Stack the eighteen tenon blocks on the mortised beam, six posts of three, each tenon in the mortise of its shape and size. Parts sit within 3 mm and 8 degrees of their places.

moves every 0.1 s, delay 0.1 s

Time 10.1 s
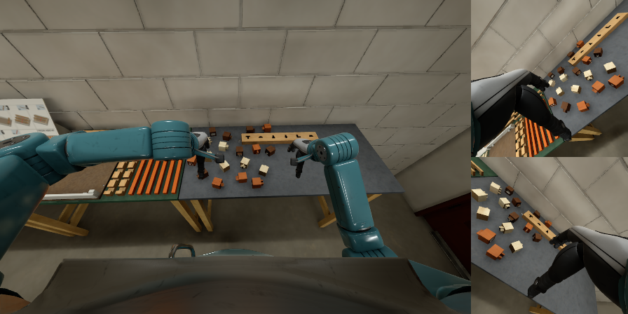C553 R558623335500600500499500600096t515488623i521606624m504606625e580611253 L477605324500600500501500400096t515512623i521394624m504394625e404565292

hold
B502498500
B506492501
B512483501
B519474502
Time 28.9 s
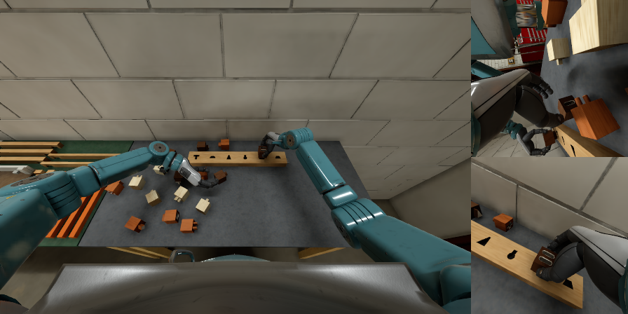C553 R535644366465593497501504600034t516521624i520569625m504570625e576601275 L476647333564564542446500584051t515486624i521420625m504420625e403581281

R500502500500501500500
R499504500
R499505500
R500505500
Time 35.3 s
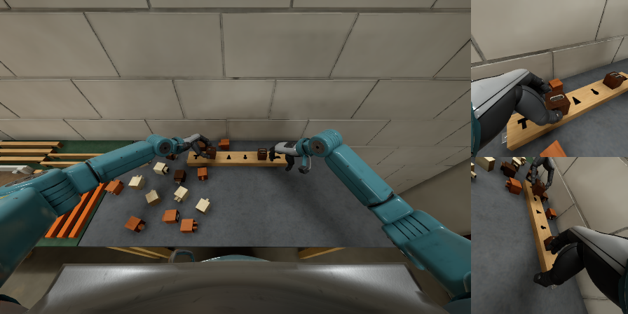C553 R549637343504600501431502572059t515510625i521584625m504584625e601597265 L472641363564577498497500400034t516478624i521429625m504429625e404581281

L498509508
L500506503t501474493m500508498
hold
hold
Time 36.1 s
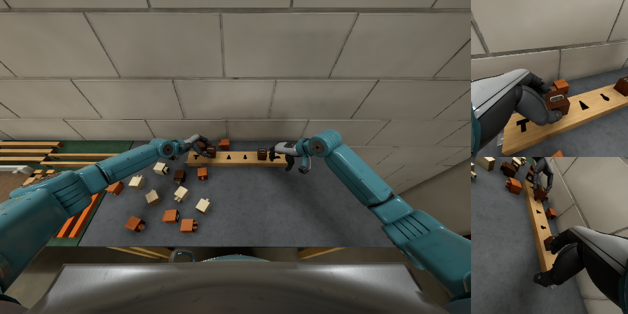C553 R549637343504600501431502572059t515510625i521584625m504584625e601597265 L471644365565576500500500400035t515478624i521429625m504429625e407583282

L501502499
L501504500499499500500
L500505500
L500506500
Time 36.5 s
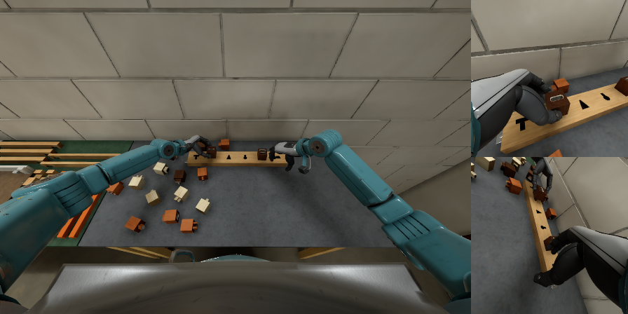C553 R548637343504600501431502572059t515510625i521584625m504584625e601597265 L471645365565576500502499400035t515478624i521429625m504429625e407583282

L500507500
L501508500
L500508500
hold
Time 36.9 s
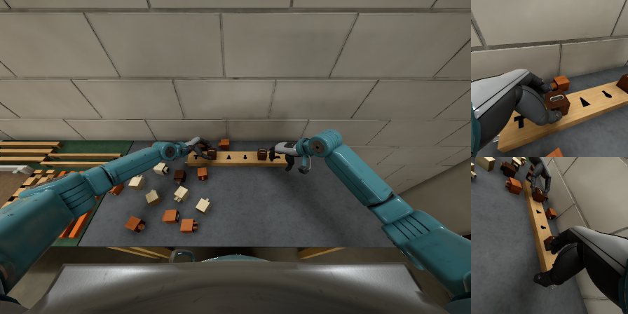C553 R549637343504600501431502572059t515510625i521584625m504584625e601597265 L472648365565576500502499400035t515478624i521429625m504428625e409585282

L500502500
hold
hold
R498501494502495498500 L500501500t502481495i500513497m500507498
R497501487504489496500 L500500500500499500500t501493499i500504499m500502499
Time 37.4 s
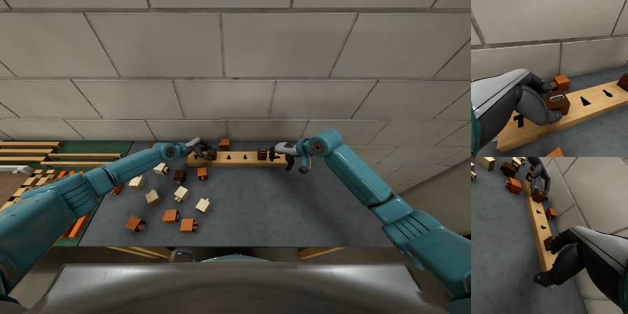C553 R549637343504600501431502572059t515510625i521584625m504584625e601597266 L471649365565576501502499400035t515478624i521429625m504429625e410585282

R497501482508481494500 Lt500501500i500499500m500499500
R497501479511475493500 Lt500501500
R497501477513471493500 Lt500501500i500498500m500498500
R498501477514469494500 L499498500t500502500i500498500m500497500
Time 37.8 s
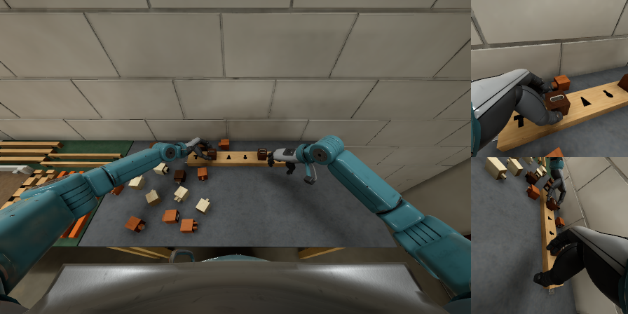C553 R547637335511598517413501548059t515510625i521584625m504584625e608594260 L471649365565576501503499400038t515481624i521428625m504427625e409585282

R498501477515468496500 L494490500t500505500i500494500m500494500
R499502477516468498500 L486482500500499500500t500507500i500493500m500494500
R500502477516469499500 L471480498500492500500t500505500i500495500
R500502478516470501500 L459483495500484500500t500502500
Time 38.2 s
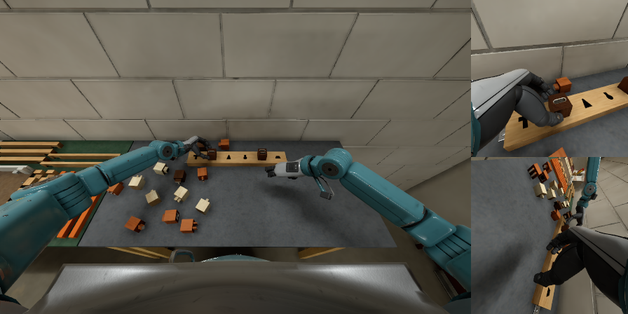C553 R547637327504592540400501510059t515510625i521584625m504584625e615590255 L469645365565576501503499400048t515485624i521423625m503422625e406583281

R500501481514473502500 L458489493500478500500
R500502483511477503500 L462494494500473500500m501500500
R501502485509481503500 L464498495500470500500t500503500i500496500m501496500e503533461
R501501486508485503500 L462501494501466500500t500509500i500490500m500491500e512534464
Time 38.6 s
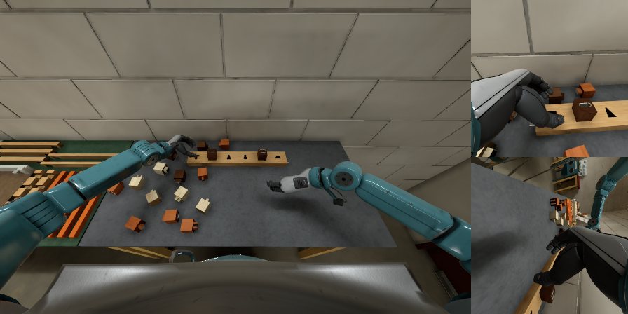C553 R546638320483582555404500471059t515510625i521584625m504584625e622584250 L452640364561576520532499405052t515487624i521421625m504420625e397587268

R500501489505489502500 L461504494500463501500t500511500i500489500m500489500
R499500494 L461505495500461501500i500492500
L463508496500462500500
R500501500500500500500 L466511498500466500500
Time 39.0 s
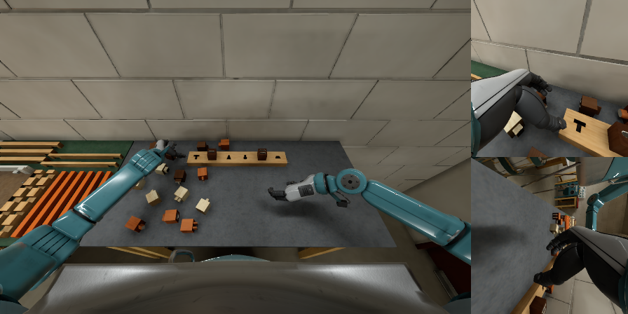C553 R545638315472577558410500456059t515510625i521584625m504584625e624583248 L435640362543576548575500434072t515496624i521410626m504410625e403600256

L471513500500474501500
R500500500 L480513502500484501500e514505506
L489511503500491500500e507501506
L495506503
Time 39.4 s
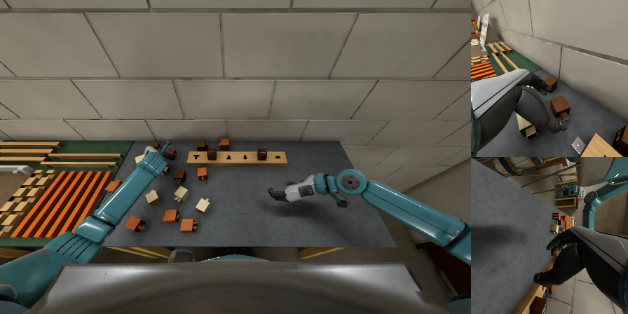C553 R545638315472577558410500456059t515510625i521584625m504584625e624583248 L420645363521576561595500468074t515498624i521409626m504409625e412605256

hold
hold
hold
hold
L502507504t501495500i500504500m500504500
